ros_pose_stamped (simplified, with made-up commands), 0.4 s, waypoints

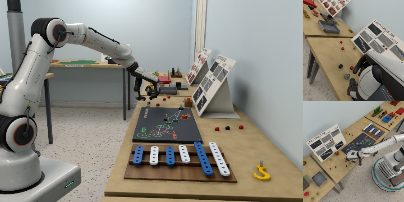R 222 694 29, 4 4 -100, 68 73 6, 8, tips 25 46 155, 25 88 157, 9 62 105, -14 57 94, -30 56 85. Base. Camera 817 -594 372, -40 89 -24, 91 41 1
pose: {position: {x: 0.2221, y: 0.6941, z: 0.0292}, orientation: {x: 0.367, y: 0.930, z: 0.025, w: 0.013}}
gripper: {position: 0.0078}
thumb: {thumb_x: 0.0246, thumb_y: 0.0458, thumb_z: 0.1547}
index: {index_x: 0.0252, index_y: 0.0881, index_z: 0.1571}
middle: {middle_x: 0.0093, middle_y: 0.0616, middle_z: 0.1054}
ring: {ring_x: -0.0136, ring_y: 0.0569, ring_z: 0.0936}
little: {little_x: -0.0303, little_y: 0.0557, little_z: 0.0847}
base: {forward: 0.0000, left: 0.0000, turn_left: 0.000}

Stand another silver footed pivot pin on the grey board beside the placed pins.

pose: {position: {x: 0.2219, y: 0.7077, z: 0.0091}, orientation: {x: 0.367, y: 0.930, z: 0.027, w: 0.011}}
gripper: {position: 0.0076}
thumb: {thumb_x: 0.0246, thumb_y: 0.0460, thumb_z: 0.1547}
index: {index_x: 0.0252, index_y: 0.0878, index_z: 0.1571}
middle: {middle_x: 0.0092, middle_y: 0.0617, middle_z: 0.1056}
ring: {ring_x: -0.0137, ring_y: 0.0575, ring_z: 0.0929}
little: {little_x: -0.0301, little_y: 0.0557, little_z: 0.0848}
base: {forward: 0.0002, left: 0.0001, turn_left: 0.000}
